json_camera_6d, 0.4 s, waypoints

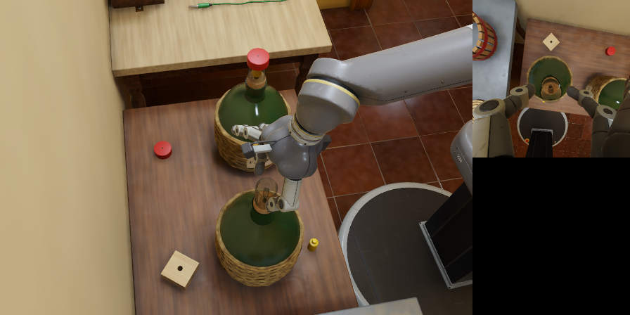R 59 52 924, -30 54 79, -27 -84 47, 57, tips 0 -41 175, 30 124 157, 0 39 178, -30 125 157. Base. Camera 1210, 2 -51 -86
{"arm": {"position": [0.059, 0.052, 0.924], "rotation": [-0.915, 0.072, -0.396, -0.270, -0.839, 0.473], "gripper": 0.057, "thumb": [0.000, -0.041, 0.175], "index": [0.030, 0.124, 0.157], "middle": [0.000, 0.039, 0.178], "ring": [-0.030, 0.125, 0.157]}, "base": [0.000, 0.000, 0.000]}

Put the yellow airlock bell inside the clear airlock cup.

{"arm": {"position": [0.059, 0.047, 0.915], "rotation": [-0.915, 0.073, -0.396, -0.271, -0.839, 0.472], "gripper": 0.057, "thumb": [0.000, -0.042, 0.175], "index": [0.030, 0.124, 0.157], "middle": [0.000, 0.038, 0.178], "ring": [-0.030, 0.125, 0.157]}, "base": [0.000, 0.000, -0.001]}
